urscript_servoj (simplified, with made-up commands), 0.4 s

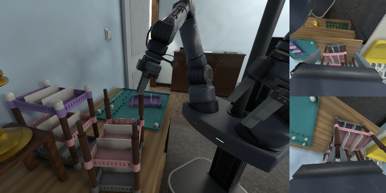R joints -12 14 15 106 -42 58 58, 463 -144 1060, 37 -8 -93, 24 97 1, 13. L joints -10 -14 6 118 -6 60 -30, 337 157 1104, 29 -29 -91, 71 70 0, 110. Torso joints 500. Base. Camera 683 299 1273, -43 -79 -43, -88 48 0
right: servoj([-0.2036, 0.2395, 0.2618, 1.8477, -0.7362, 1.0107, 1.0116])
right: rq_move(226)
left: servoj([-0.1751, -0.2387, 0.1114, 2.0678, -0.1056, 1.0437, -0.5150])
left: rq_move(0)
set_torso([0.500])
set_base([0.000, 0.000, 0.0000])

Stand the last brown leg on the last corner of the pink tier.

right: servoj([-0.2041, 0.2488, 0.2568, 1.8600, -0.7482, 1.0013, 1.0224])
right: rq_move(255)
set_base([0.000, 0.000, 0.0003])
